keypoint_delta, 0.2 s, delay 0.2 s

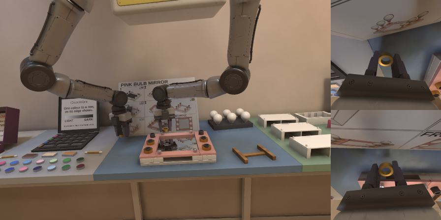R -25 313 908, 0 100 0, 99 0 16, 32. L -233 321 906, 0 100 1, 89 0 -45, 33. Base. Camera 361, -2 24 97, 100 8 0

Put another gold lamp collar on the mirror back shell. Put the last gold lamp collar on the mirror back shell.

R550467473532501500466501499 L580471460467501509532501489 B500500500
